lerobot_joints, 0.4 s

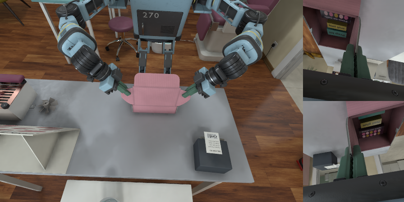R joints 109 31 -82 64 116 -72 -63, 634 -133 179, -1 62 -79, -100 -1 0, 2. L joints 113 30 -90 65 122 -68 -63, 631 113 180, -1 -62 -79, 100 -1 0, 2. Torso joints 417. Base. Camera 1061 -42 693, -60 2 -80, -3 100 4
{"right_j1.pos": 108.9, "right_j2.pos": 31.3, "right_j3.pos": -81.9, "right_j4.pos": 63.9, "right_j5.pos": 116.2, "right_j6.pos": -72.5, "right_j7.pos": -63.3, "right_grip.pos": 2, "left_j1.pos": 112.9, "left_j2.pos": 30.0, "left_j3.pos": -89.9, "left_j4.pos": 65.0, "left_j5.pos": 121.9, "left_j6.pos": -67.8, "left_j7.pos": -62.8, "left_grip.pos": 2, "t1.pos": 416.8, "forward.pos": 0.0, "left.pos": 0.0, "turn_left.pos": 0.0}

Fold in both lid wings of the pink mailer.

{"right_j1.pos": 108.8, "right_j2.pos": 35.5, "right_j3.pos": -83.1, "right_j4.pos": 73.0, "right_j5.pos": 112.2, "right_j6.pos": -64.9, "right_j7.pos": -50.5, "right_grip.pos": 0, "left_j1.pos": 113.8, "left_j2.pos": 34.1, "left_j3.pos": -91.8, "left_j4.pos": 74.3, "left_j5.pos": 117.4, "left_j6.pos": -59.3, "left_j7.pos": -49.4, "left_grip.pos": 0, "t1.pos": 416.7, "forward.pos": -0.1, "left.pos": 0.0, "turn_left.pos": 0.0}
